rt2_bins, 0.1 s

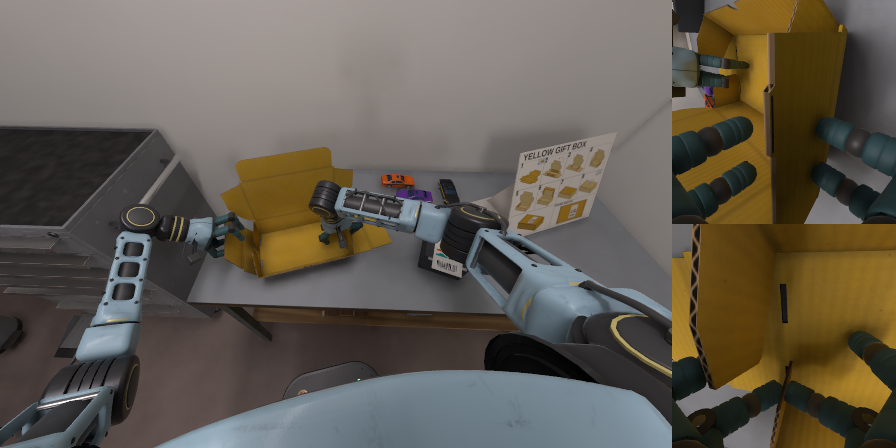R 523 -120 30, 20 -24 -95, -1 97 -24, 64, tips 19 -27 111, 19 54 127, -19 7 117, -19 -8 118. L 511 168 97, 5 -78 -62, -4 62 -78, 39, tips 19 28 112, 19 -27 112, -19 -27 112, -19 27 111. Base. Head -12 53. Camera 122 -14 623, 59 -13 -80, -21 -98 0

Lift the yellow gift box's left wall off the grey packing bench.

0 128 128 128 128 128 128 113 128 128 128 128 128 128 128 128 128 128 128 128 128 121 131 118 128 128 167 128 128 128 128 128 128 128 128 128 128 128 128 128 128 128 128 128
